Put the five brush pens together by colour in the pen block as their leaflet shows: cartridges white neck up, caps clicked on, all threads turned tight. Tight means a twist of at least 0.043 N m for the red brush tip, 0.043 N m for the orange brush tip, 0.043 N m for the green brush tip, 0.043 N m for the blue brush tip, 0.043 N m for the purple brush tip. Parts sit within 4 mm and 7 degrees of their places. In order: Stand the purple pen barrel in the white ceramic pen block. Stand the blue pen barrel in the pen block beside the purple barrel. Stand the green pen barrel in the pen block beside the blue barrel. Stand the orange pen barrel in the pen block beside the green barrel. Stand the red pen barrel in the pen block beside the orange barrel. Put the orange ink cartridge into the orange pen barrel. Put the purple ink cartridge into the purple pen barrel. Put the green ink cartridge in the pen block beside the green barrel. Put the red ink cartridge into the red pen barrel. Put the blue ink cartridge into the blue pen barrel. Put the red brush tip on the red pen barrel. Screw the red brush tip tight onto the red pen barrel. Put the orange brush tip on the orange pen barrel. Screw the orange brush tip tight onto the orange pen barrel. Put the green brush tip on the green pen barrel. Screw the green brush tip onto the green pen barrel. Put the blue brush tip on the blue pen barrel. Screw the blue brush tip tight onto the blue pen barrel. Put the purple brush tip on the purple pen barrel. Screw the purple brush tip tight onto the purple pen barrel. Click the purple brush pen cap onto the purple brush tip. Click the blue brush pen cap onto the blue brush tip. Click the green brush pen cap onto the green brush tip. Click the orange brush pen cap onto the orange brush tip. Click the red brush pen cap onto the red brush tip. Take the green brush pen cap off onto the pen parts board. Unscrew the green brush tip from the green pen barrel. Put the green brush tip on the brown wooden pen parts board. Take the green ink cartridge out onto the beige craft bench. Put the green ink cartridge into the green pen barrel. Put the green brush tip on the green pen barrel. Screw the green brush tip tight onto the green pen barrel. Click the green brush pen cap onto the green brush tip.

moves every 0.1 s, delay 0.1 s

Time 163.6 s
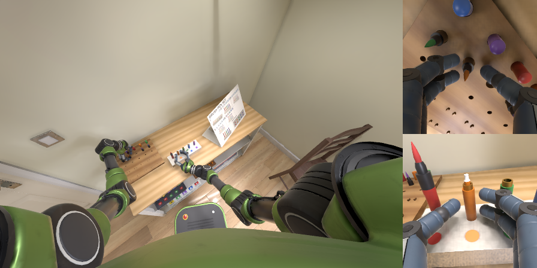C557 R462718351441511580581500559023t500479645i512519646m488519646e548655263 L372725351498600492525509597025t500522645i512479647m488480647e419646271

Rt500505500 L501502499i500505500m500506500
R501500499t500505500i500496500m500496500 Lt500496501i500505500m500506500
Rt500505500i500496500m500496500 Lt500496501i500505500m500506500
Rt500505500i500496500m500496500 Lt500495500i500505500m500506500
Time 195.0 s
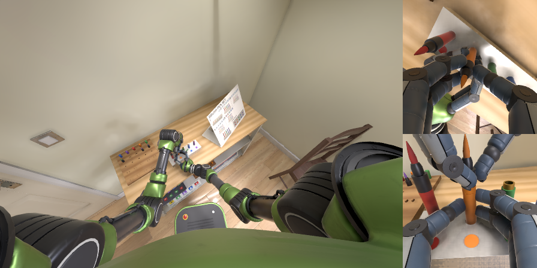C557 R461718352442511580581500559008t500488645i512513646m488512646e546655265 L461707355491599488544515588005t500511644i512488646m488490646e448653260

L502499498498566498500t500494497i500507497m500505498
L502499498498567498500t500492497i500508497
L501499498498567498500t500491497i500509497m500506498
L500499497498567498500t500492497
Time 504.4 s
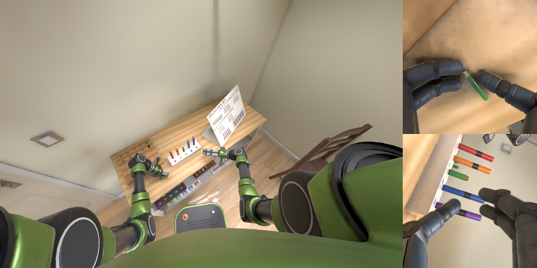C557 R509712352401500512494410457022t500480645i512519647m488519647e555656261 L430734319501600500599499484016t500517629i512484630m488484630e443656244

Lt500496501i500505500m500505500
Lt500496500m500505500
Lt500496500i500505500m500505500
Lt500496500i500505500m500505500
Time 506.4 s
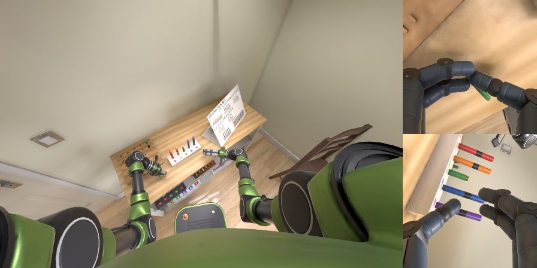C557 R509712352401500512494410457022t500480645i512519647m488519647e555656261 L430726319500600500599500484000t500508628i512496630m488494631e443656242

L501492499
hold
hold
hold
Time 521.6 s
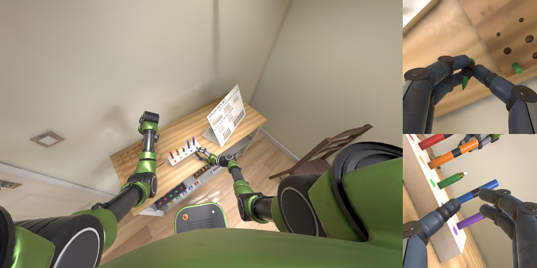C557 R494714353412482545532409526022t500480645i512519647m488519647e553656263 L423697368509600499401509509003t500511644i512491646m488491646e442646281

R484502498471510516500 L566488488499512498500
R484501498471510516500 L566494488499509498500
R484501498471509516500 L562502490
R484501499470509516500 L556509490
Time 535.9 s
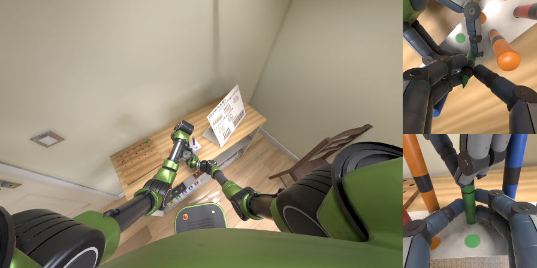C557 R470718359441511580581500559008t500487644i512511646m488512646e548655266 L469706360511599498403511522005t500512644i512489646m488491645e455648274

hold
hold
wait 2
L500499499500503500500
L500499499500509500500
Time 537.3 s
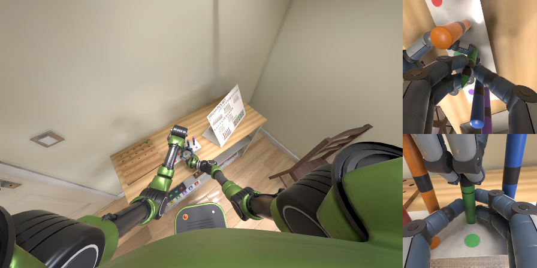C557 R470718359441511580581500559008t500487644i512512646m488512646e548655266 L470707361501599487486513598004t500512644i512489646m488492645e452651266

L500498499501508500500t500503500i500498500m500497500
L500499498500495500500t500504500i500497500m500496500
L499499497500473500500t500505500i500497500m500496500
L499499497500452500500t500504501i500494500m500492501
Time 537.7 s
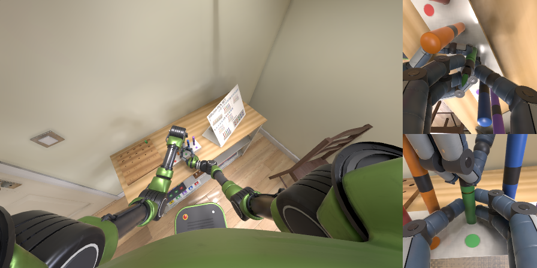C557 R470718359441511580581500559008t500487644i512511646m488512646e548655266 L470706361500599488494512599011t500515644i512486647m488489645e451652265

L498499498501439500500t500503501i500495500
L499499499501435500500t500498501i500505500m500503501
L499500499501434501500t500496501i500506500m500504501
L499499499500437501500m500505500
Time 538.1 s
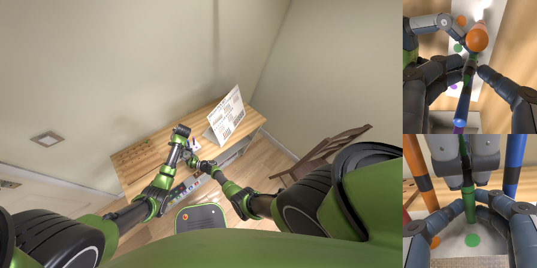C557 R470718359441511580581500559008t500487644i512511646m488512646e548655266 L470706360509599492428512569015t500517645i512484647m488485647e453651268

L498499499500454501500t500495500i500504500m500504500
L498499499500475501500t500497499i500503499m500503499
L498499499500493500500t500494497i500506498m500505498
L499499499500506500500i500506497
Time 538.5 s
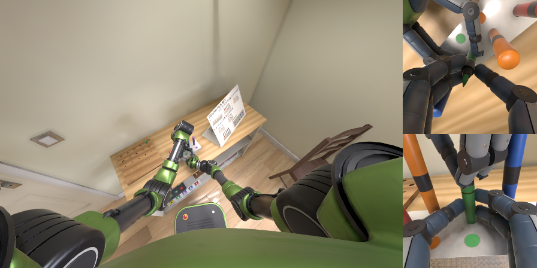C557 R470718359441511580581500559008t500487644i512511646m488512646e547655266 L469706360511599498404511524007t500513646i512488647m488489646e455648274

L501499500499527500500t500497498i500504498m500502499
L502500501499547500500t500495498i500507498m500504499
L502499501500561500500t500493498i500507498m500505499
L501499501500565500500t500492497i500508497m500505498
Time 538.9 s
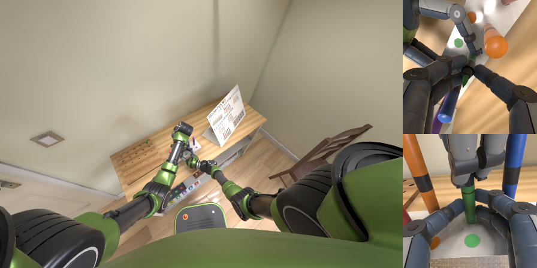C557 R470718359441511580581500559008t500487644i512512646m488512646e547655266 L469707360509599492420512558005t500512645i512489646m488491646e455649272

L501499500501566499500t500491497i500509497m500506498
Rt500521491i500479489 L501499500501562499500t500493497i500507497m500504498
L501499501501545500500t500498499i500502499m500501499
L501499500501525500500t500501500i500499500m500499500
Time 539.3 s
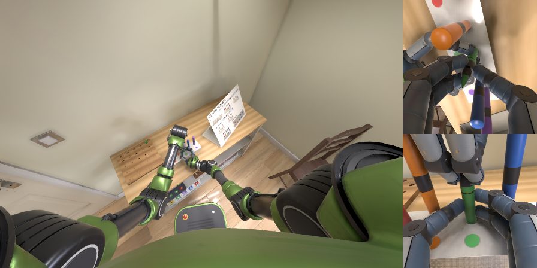C557 R470718359441511580581500559008t500487645i512511646m488511646e548655266 L470707361501599488486513598004t500512645i512489647m488492646e452651266

L500498499501508500500t500503500i500498500m500498500
L500498498501495500500t500504500i500497500m500497500
L499499497500473500500t500505500i500497499m500496500
L499499497500452500500i500494499m500492500
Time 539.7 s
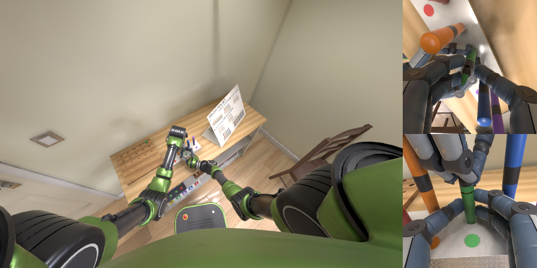C557 R470718359441511580581500559008t500486645i512511646m488511646e548655266 L470706361500599488494512599011t500515645i512485647m488489646e451652265

L498499498500439500500t500503501m500493501
L499499499501435500500t500497501i500504500m500503501
L499500499501434501500i500504501m500504501
L499499499501437501500t500495500i500504500m500505500
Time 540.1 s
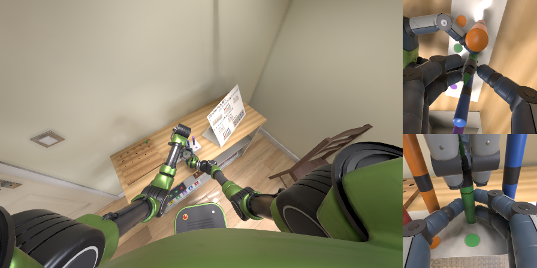C557 R470718359441511580581500559008t500486645i512511646m488511646e547655266 L469706360509599492428512569015t500517646i512484646m488485647e453651268

L498499499500454501500t500495500i500505500m500504500
Rt500522489m500479489 L498499499500475501500t500497499i500502499m500502499
L498500499500493500500t500494497i500504498m500505498
L499500499500506500500t500490495i500508497m500507497
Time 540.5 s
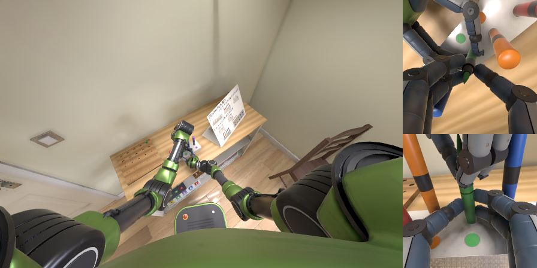C557 R470718358441511580581500559008t500486645i512511646m488511646e547655266 L469706360511599498404511524008t500513646i512486647m488489646e455648274

L500500499499527500500t500490495i500510496m500507497
L501499500499547500500t500490496i500511496m500506498
L502499501500561500500
L502499501500565500500i500512495
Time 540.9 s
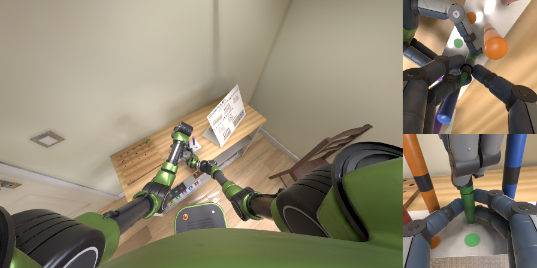C557 R470718358441511580581500559008t500486645i512510645m488511646e548655266 L469707360509599492419512558002t500510644i512486646m488496644e455649272

Rt500523489i500481491 L502499501500566500500i500513495
L501499501501563499500t500493498i500510497
L501498501501546499500t500498499i500503499
L500498500502526499500t500501500i500499500m500499500
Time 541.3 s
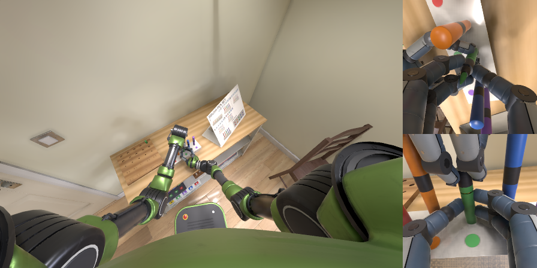C557 R470718359441511580581500559008t500486645i512511646m488511646e548655266 L470707361502599487477513596001t500510644i512486646m488498643e452651267

L500498499501508500500t500502500i500498500m500497500
L500499498501495500500t500503499i500497499m500496500
L499499497500473500500t500504500i500497500m500494501
L499499497500453499500t500506501i500496500m500487503
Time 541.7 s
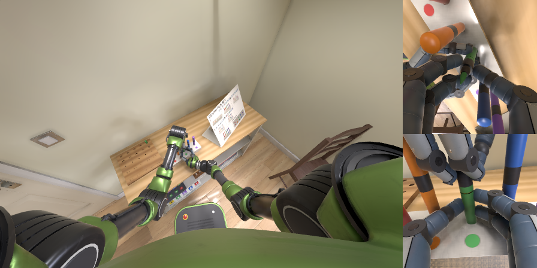C557 R470718359441511580581500559008t500486645i512511646m488511646e548655266 L470706361500599488493512599007t500513644i512483646m488495643e451652266

L498499498501439500500t500505501i500498500m500484503
L499499499501435501500t500498501i500505500m500496503
L499499499501434501500t500497501i500505500
L499499499501437501500t500496500i500505500
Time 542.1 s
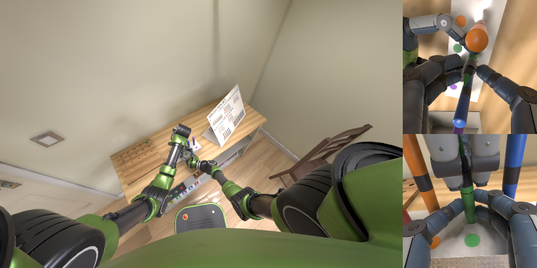C557 R470718359441511580581500559008t500486645i512511646m488511646e548655266 L469706360508599491436512576018t500517645i512481647m488483646e453651268

L498499498500454501500t500496500i500505500m500505500
L498499499500474501500t500501500i500505500
L499499499500490500500t500496499i500502499m500503499
Lt500492496i500505497m500505497
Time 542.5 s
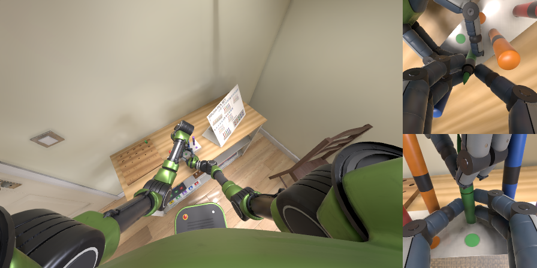C557 R470718359441511580581500559008t500486645i512511646m488511646e547655266 L469706360511599498403511523009t500514646i512487647m488489647e455648274

Lt500492497i500503498
Lt500494498i500504499m500503499
L500499499t500496499i500505499
Lt500494498i500507498m500502500
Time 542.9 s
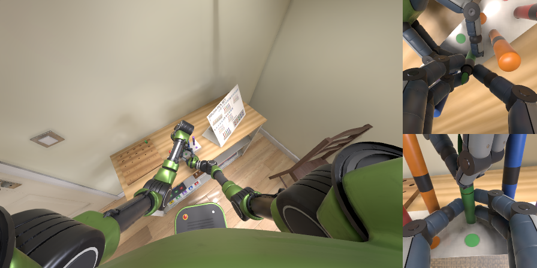C557 R470718359441511580581500559008t500486645i512511646m488511646e548655266 L469706360511599498403511522005t500511645i512486646m488492645e455648274

L500499499500503500500t500493497i500508497m500503499
L500500499500509500500t500494497i500507497m500502499
L501500500500528500500t500493497i500508497m500502499
L501499501499547500500
L501499501499560500500
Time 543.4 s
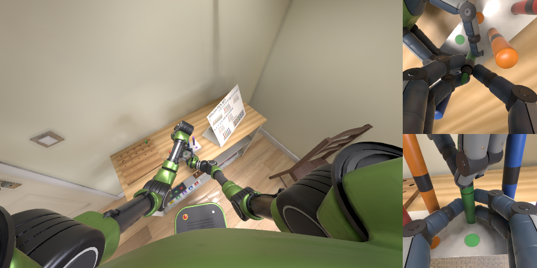C557 R470718359441511580581500559008t500486645i512511646m488511646e548655266 L469707360511599496407511535004t500511644i512487646m488494645e455649273

L501499501500565500500t500492497i500509497m500503499
L502499501501566499500t500491496i500510496
L501499500501562499500t500493497i500508497
L501499500501545500500t500498499i500503499m500501500
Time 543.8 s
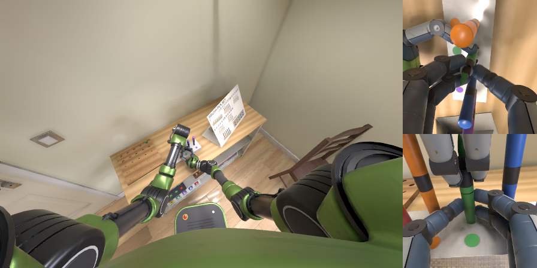C557 R470718359441511580581500559008t500486645i512511646m488511646e548655266 L470707361505599489450513586003t500511644i512487647m488494645e452651267

L500499500501525500500t500501500i500499500m500498500
L500499499501508500500t500503500i500498500m500497500
L499498498500495500500t500504500i500497500m500496500
L499499497500473500500t500505500i500497499m500495500
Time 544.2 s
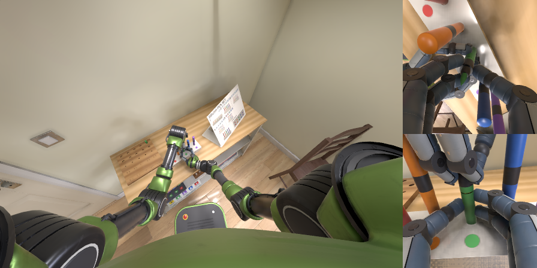C557 R470718359441511580581500559008t500486645i512511646m488511646e548655266 L470707361500599488499512599006t500512644i512484647m488493645e451652266

Rt500523488i500482491m500480490 L499499497500452500500t500505501i500496500m500490502
L498499498501439500500t500504501i500498500m500490502
L498499499501435500500t500498501i500504500m500501502
L499499498501434501500m500503501
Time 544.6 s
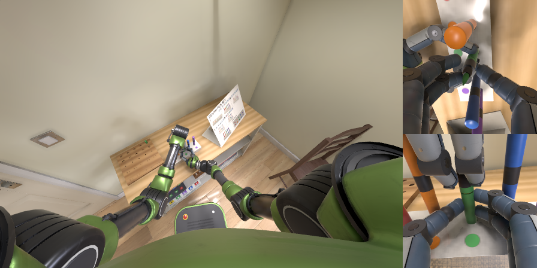C557 R470718359441511580581500559008t500486645i512511646m488511646e548655266 L470706360506599489452512587018t500517645i512481647m488484646e452651267

L499499498500437501500t500496500i500505500m500505500
L499499499500454501500t500495500i500505500m500504500
L498499500500475501500t500499500i500505500
L499500499500493500500t500497499i500502499m500502499
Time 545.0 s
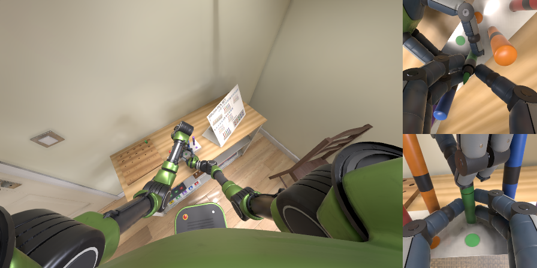C557 R470718359441511580581500559008t500486645i512511646m488511646e547655266 L469706360511599497406511531010t500514646i512486647m488488647e455649273

L499500499500506500500t500494497i500504498m500505498
L500500499499527500500m500504498
L501499501499547500500t500496498m500502499
L502499501500561500500t500495498i500506498m500502499
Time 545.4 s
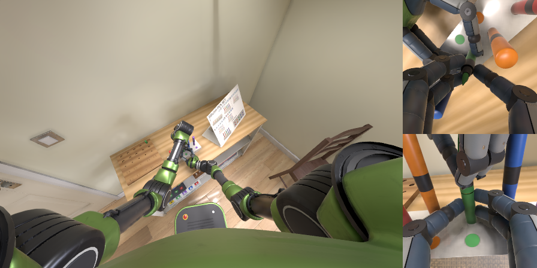C557 R470718359441511580581500559008t500486645i512511646m488511646e548655266 L469707360511599496407511535005t500512645i512486647m488492646e455649273

L502499501500565500500t500494498i500507497m500503499
L502499500501566500500t500493498i500508497m500504499
L501499501501562499500t500494498i500506498m500503499
L501499501501545499500t500498500i500502500m500500499
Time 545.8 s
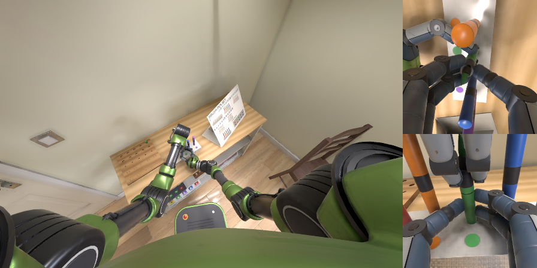C557 R470718359441511580581500559008t500486645i512511646m488511646e548655266 L470707361504599488459513590004t500511645i512487646m488494645e453651268

L500499500501526500500t500501500i500499500m500498500
L500499498501508500500t500503500i500498500m500496501
L500499497501495500500t500504500i500497500m500495501
L499499497500473499500t500505500i500496500m500495501
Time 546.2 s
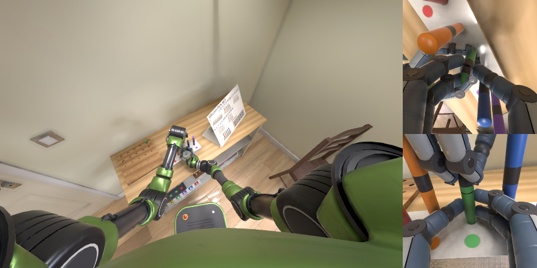C557 R470718359441511580581500559008t500486645i512511646m488511646e548655266 L470707361499599488499512599007t500512645i512484647m488492645e451652265

L498499498500452500500t500505500m500491500
L498499499500439500500i500499499m500493500
L499499499501435501500t500497501i500506500m500503501
L499499498501434501500t500497501i500505500m500503501
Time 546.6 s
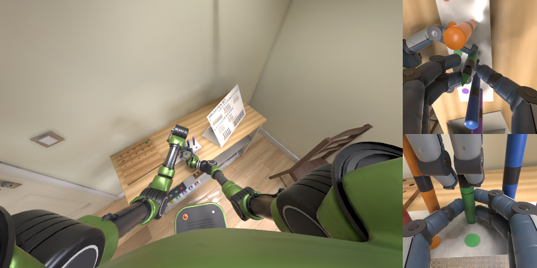C557 R470718359441511580581500559008t500487645i512511646m488511646e548655267 L470706360506599489453512587018t500518645i512481647m488484646e453651267

L499499498501437501500t500496500i500505500m500504500
L498499499500454501500t500499500i500501500m500501500
L498499499500474501500t500496498i500503499m500503499
L499499500500493500500t500491497i500507498m500507498
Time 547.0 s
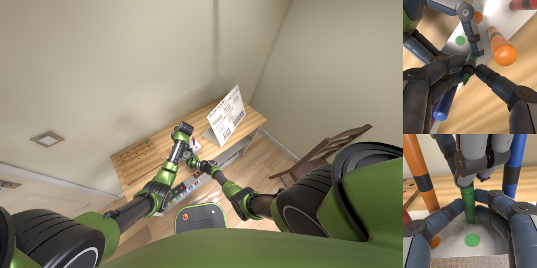C557 R470718359441511580581500559008t500487645i512511646m488511646e547655266 L469706360511599496408511536011t500515646i512486647m488487647e455649273

L500500499500506500500t500489496i500509497m500508497
L501500500499527500500t500493497i500506497m500505498
L501499501499548500500t500493497i500507497
L501499501500561500500m500503499
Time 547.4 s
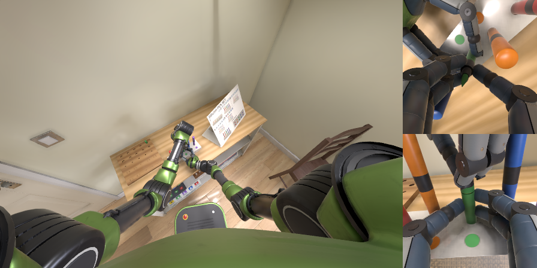C557 R470718359441511580581500559008t500487645i512511646m488511646e548655266 L469707360510599496407511535004t500511644i512488646m488492645e455649273

L501499501500565499500t500493497i500509497m500504499
L502499500500565499500t500491497i500510497m500505499
L502499500501562500500t500493497i500508497m500504498
L501499500502546500500t500498499i500503499m500501499
